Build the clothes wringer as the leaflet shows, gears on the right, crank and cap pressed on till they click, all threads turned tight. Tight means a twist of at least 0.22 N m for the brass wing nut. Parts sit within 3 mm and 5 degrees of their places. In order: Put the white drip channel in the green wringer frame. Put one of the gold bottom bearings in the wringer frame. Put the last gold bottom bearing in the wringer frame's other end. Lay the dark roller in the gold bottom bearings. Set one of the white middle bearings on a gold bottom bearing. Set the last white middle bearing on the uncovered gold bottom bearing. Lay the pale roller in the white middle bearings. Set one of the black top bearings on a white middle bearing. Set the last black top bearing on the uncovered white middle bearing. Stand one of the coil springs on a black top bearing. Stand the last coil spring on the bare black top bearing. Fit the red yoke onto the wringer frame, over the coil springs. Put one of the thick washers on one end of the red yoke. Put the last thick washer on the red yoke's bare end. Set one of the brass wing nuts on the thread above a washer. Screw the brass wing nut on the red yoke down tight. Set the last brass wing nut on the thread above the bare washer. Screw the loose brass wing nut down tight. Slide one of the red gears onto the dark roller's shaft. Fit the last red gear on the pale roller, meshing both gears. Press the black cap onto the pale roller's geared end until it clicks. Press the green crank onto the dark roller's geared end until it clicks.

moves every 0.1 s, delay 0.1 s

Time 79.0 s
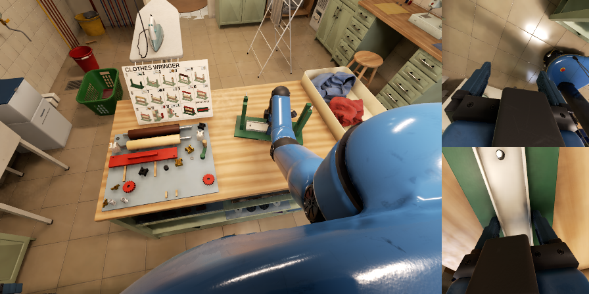C557 R563695408499600500515500599068e552627329 L317696228500600500591500542094e397639224 E475557

hold
R500485500
R499471498501499500500
R491472487504496501500
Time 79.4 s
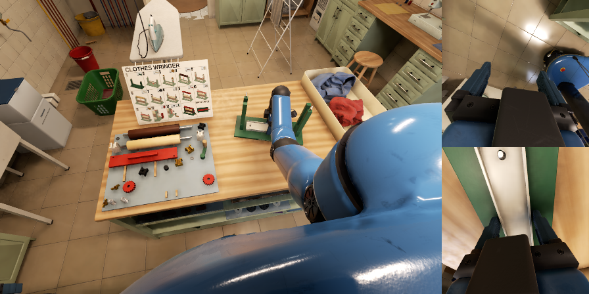C557 R563692408499600500515500599068e552627329 L317696228500600500591500542094e397639224 E475557

R481479475506494502500
R474484468508491503500
R468487465509489504500
R462491466507488505500
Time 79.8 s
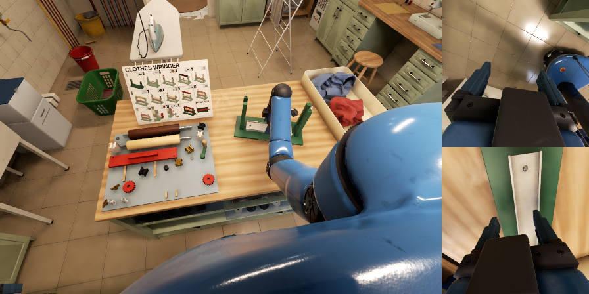C557 R556681399496600509506491599068e549638315 L317696228500600500591500542094e397639224 E475557

R455495471505487506500
R451498478503486507500
R448499482501486507500
R447500483499486507500
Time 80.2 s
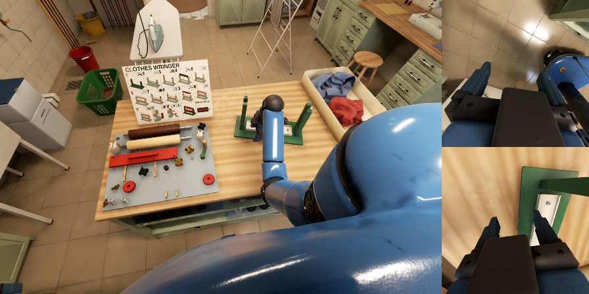C557 R537678386486598517488482598068e544646301 L317696228500600500591500542094e397639224 E475557

R448500483499486507500
R448500484499486507500
R447500485499486507500
R447500487498486506500
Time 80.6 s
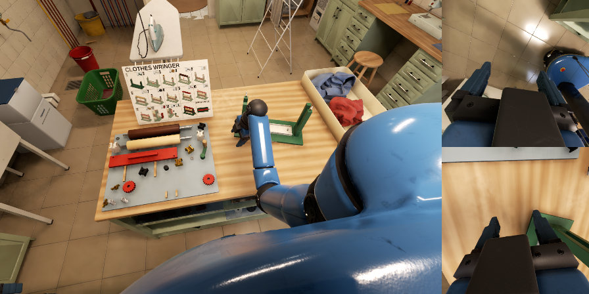C557 R514678379473596511470480593068e539647297 L317696228500600500591500542094e397639224 E475557

R447499490496487505500
R447499494494487504500
R447500497492487503500
R448500500490488502500
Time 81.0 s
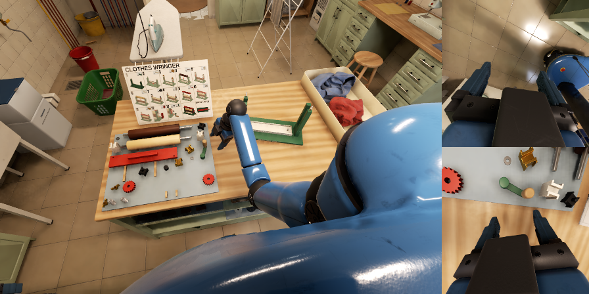C557 R490678374465594499452483586068e533645301 L317696228500600500591500542094e397639224 E475557

R450499503489489500500
R456498505490491499500
R465498505491493499500
R480499504494496500500
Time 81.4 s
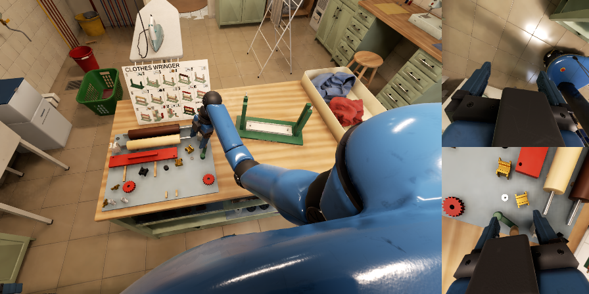C557 R468678374467592479438496579068e521635315 L317696228500600500591500542094e397639224 E475557

hold
hold
hold
hold
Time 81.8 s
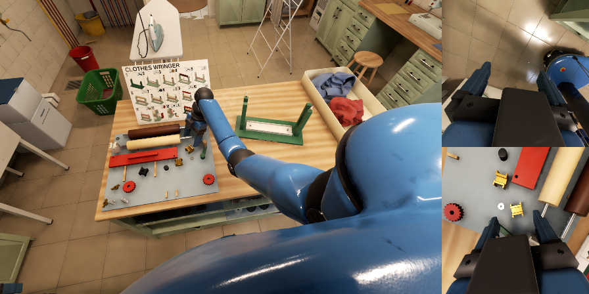C557 R463678375468591472435500576068e517631320 L317696228500600500591500542094e397639224 E475557

R495512497500499500476
R490525494500498500500
R490526494500498500500
R493521496
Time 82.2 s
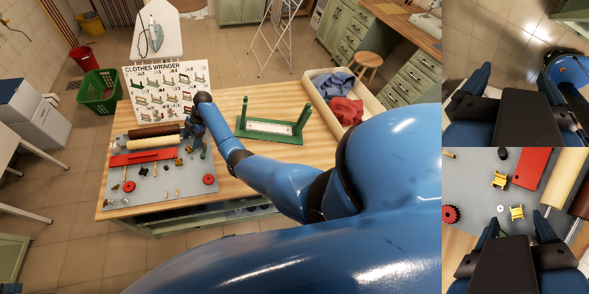C557 R461684374468591472434500575068e516631320 L317696228500600500591500542094e397639224 E475557

R497517498501499500500
R499514499
R500512499
R500510500
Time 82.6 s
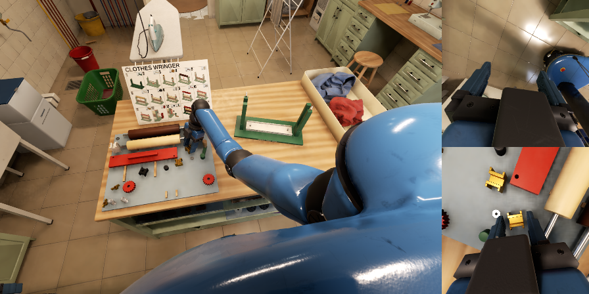C557 R459692373469591472433500574044e515630320 L317696228500600500591500542094e397639224 E475557

R500506500
hold
hold
hold
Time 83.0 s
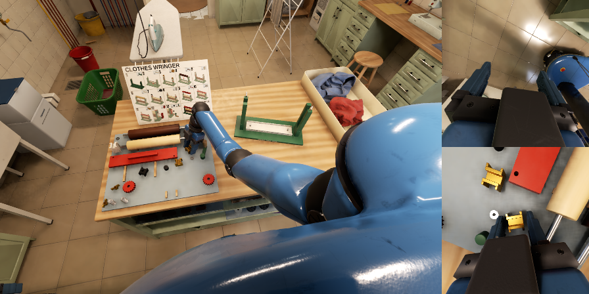C557 R459695373469591472433500574044e515630320 L317696228500600500591500542094e397639224 E475557

R500500500500500500476
hold
R500500500
hold
hold
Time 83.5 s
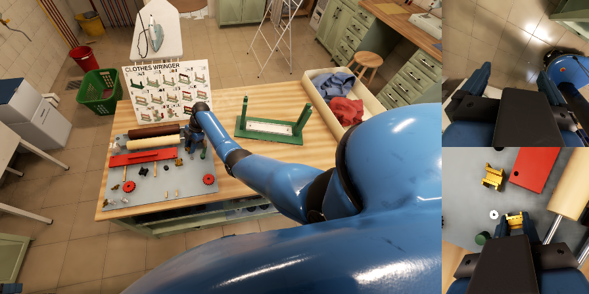C557 R459695373469591472433500574029e514630320 L317696228500600500591500542094e397639224 E475557

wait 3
R501486501500501500500
R503471503501502501500
R508460508503505503500
R513455513505509504500
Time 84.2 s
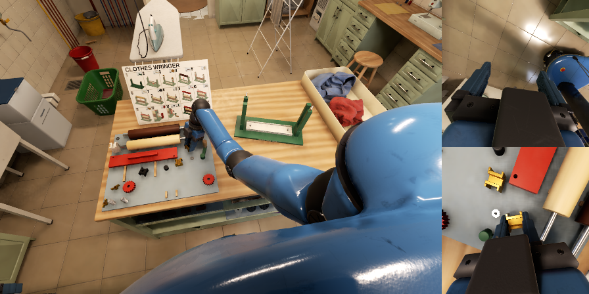C557 R459689373468591473434499575029e516631318 L317696228500600500591500542094e397639224 E475557

R515452516506511505500
R516452517506511505500
R516452519506511505500
R516452519506511506500
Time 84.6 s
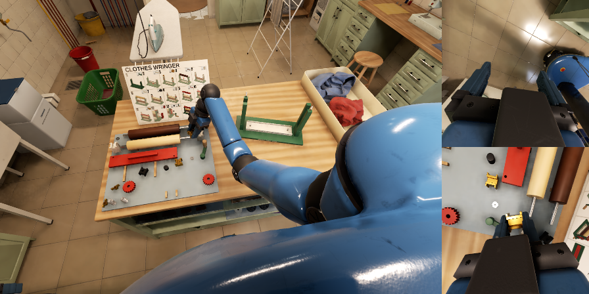C557 R465668380458590488447487584029e521634317 L317696228500600500591500542094e397639224 E475557

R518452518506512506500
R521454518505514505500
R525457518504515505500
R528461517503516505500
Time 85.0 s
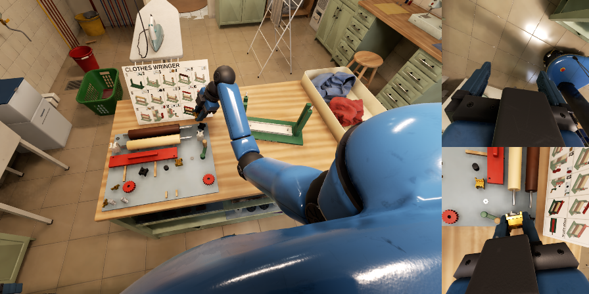C557 R474647389450587505466476591029e525634319 L317696228500600500591500542094e397639224 E475557

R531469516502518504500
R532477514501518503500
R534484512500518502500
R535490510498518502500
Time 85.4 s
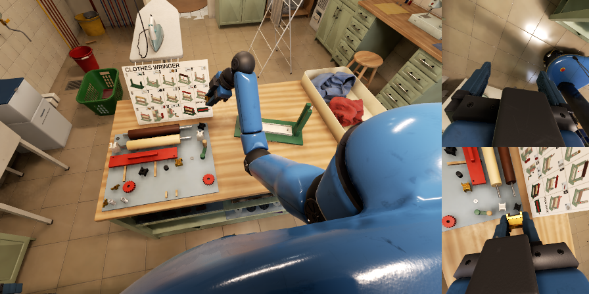C557 R487632396448583521493471595029e531633322 L317696228500600500591500542094e397639224 E475557

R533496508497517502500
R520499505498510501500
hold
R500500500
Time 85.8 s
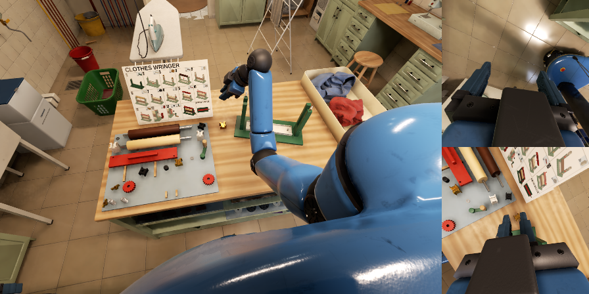C557 R500630400452582530516474595020e536634322 L317696228500600500591500542094e397639224 E475557

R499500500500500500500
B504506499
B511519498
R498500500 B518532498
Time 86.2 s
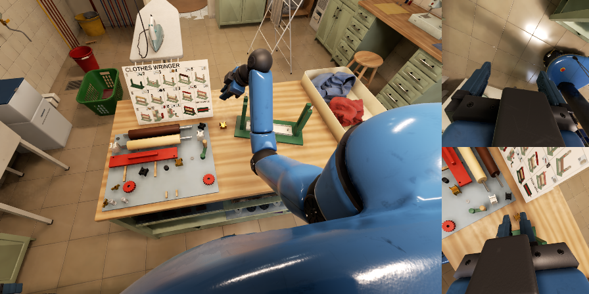C557 R500630400452582530516474595020e535634322 L316696228500600500591500542094e396639224 E475557

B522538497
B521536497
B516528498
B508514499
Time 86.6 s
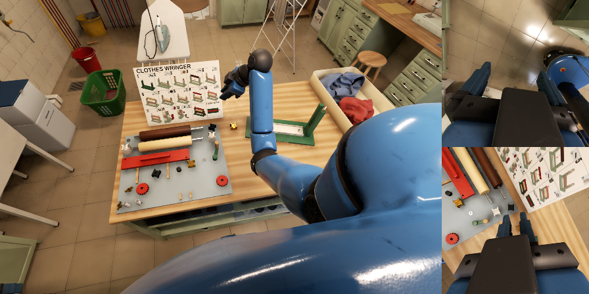C557 R501630400452582530516474595020e538634322 L318697228500600500591500542094e399639224 E475557

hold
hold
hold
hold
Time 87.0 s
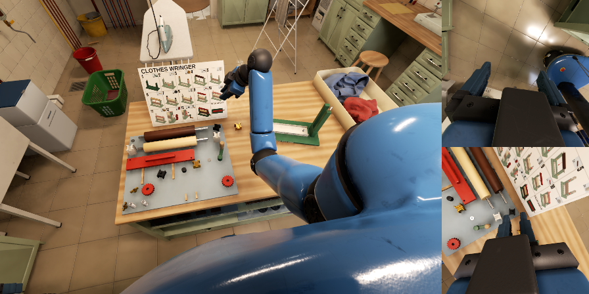C557 R500630400452582530516474595020e535634322 L316696228500600500591500542094e396639224 E475557

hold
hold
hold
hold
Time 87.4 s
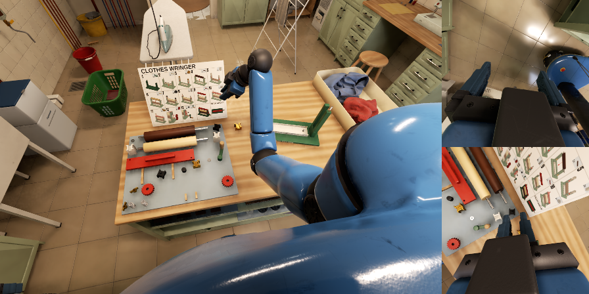C557 R500630400452582530516474595020e537634322 L318697228500600500591500542094e398639224 E475557

hold
R502504502500506501524
R501508503499513501500
R501510504499516502500
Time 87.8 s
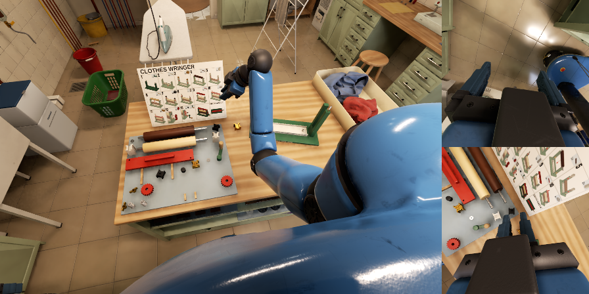C557 R500631400453582532520475595020e535634321 L316696228500600500591500542094e396639224 E475557

R503511504499517502500
R505511504499518502500
R506511504499518503500
R506511504499518503500
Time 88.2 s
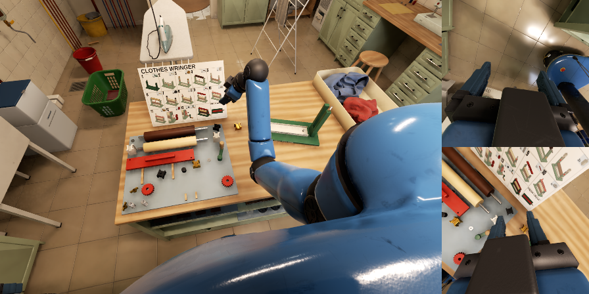C557 R502635402460582542545477587044e535638316 L317696228500600500591500542094e397639224 E475557

R505512504499518502500
R504512504499518502500
R504512504498518502500
R505511504498518502500
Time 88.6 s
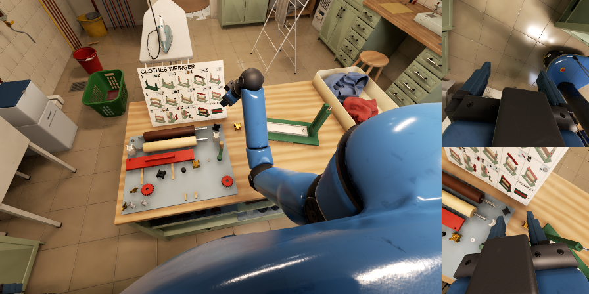C557 R504641404470581550568481571044e534641311 L317696228500600500591500542094e397639224 E475557

R505511503499518502500
R505512503499518502500
R505511503499518502500
R505511503499518502500
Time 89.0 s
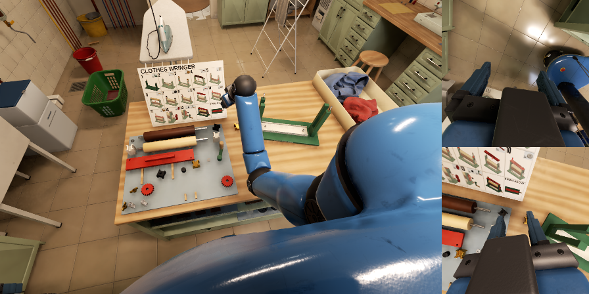C557 R506646406482581555586485550044e533642308 L317696228500600500591500542094e397639224 E475557

R505512503499518503500
R505512502499518503500
R505512502499518502500
R506512502499518502500
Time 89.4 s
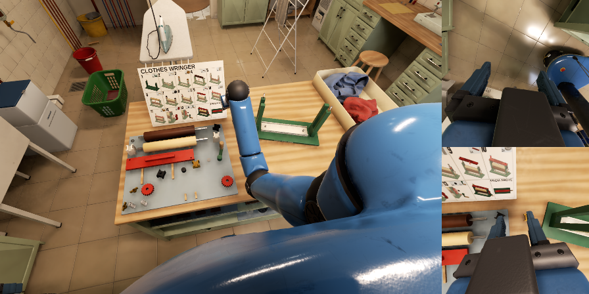C557 R508651407495582557597490524044e531643307 L317696228500600500591500542094e397639224 E475557

R506511503499518502500
R505511502499518502500
R504512502498518502500
R505512502498518502500
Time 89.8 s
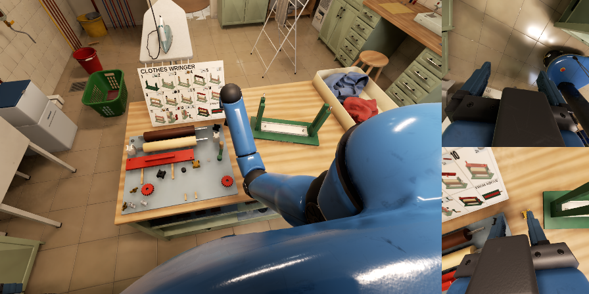C557 R511657408508583555600493496044e529642307 L317696228500600500591500542094e397639224 E475557

R505511502499518502500
R505512501499517503500
R505512501499517503500
R505511501499518502500
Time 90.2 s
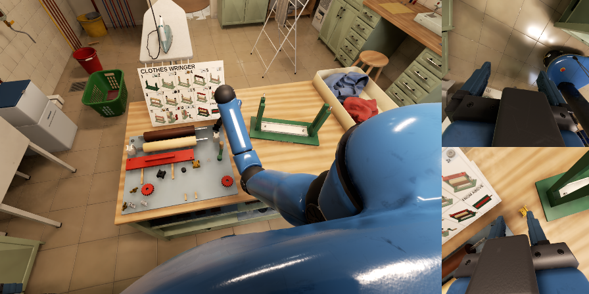C557 R513663409519585549595497469044e527640310 L317696228500600500591500542094e397639224 E475557

R504511501499518502500
R504512501498518502500
R504511501498518502500
R504511501499518502500
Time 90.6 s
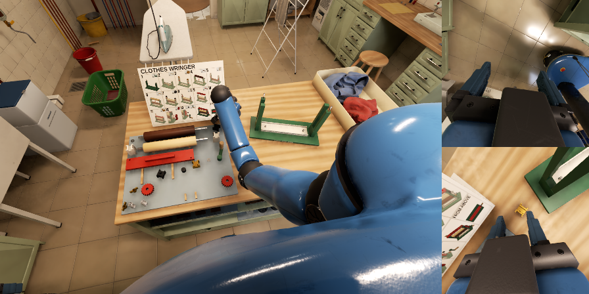C557 R515668410529587541582498443044e525638314 L317696228500600500591500542094e397639224 E475557

R504512501499518503500
R504512501499518503500
R504511500499517502500
R504511500499517502500
